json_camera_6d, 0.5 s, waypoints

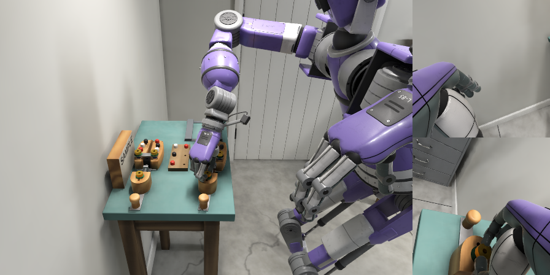R 1 114 823, 0 85 53, -50 45 -73, 6, tips 17 31 105, 18 61 107, 6 43 72, -10 41 64. L 171 67 353, 0 85 52, 99 -9 14, 96, tips 15 12 123, 21 -106 124, 4 -106 125, -13 -107 122. Base. Camera 573, 0 -85 -52
{"right": {"position": [0.001, 0.114, 0.823], "rotation": [0.863, 0.263, -0.431, -0.505, 0.455, -0.734], "gripper": 0.006, "thumb": [0.017, 0.031, 0.105], "index": [0.018, 0.061, 0.107], "middle": [0.006, 0.043, 0.072], "ring": [-0.010, 0.041, 0.064]}, "left": {"position": [0.171, 0.067, 0.353], "rotation": [-0.165, -0.515, 0.841, 0.986, -0.088, 0.140], "gripper": 0.096, "thumb": [0.015, 0.012, 0.123], "index": [0.021, -0.106, 0.124], "middle": [0.004, -0.106, 0.125], "ring": [-0.013, -0.107, 0.122]}, "base": [0.000, 0.000, 0.000]}

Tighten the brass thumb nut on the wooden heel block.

{"right": {"position": [0.001, 0.113, 0.824], "rotation": [0.026, 0.524, -0.851, -1.000, 0.015, -0.022], "gripper": 0.000, "thumb": [0.019, 0.040, 0.102], "index": [0.020, 0.051, 0.102], "middle": [0.006, 0.043, 0.066], "ring": [-0.010, 0.042, 0.058]}, "left": {"position": [0.171, 0.067, 0.353], "rotation": [-0.165, -0.514, 0.842, 0.986, -0.088, 0.140], "gripper": 0.096, "thumb": [0.015, 0.012, 0.123], "index": [0.021, -0.106, 0.124], "middle": [0.004, -0.106, 0.125], "ring": [-0.013, -0.107, 0.122]}, "base": [0.000, 0.000, 0.000]}
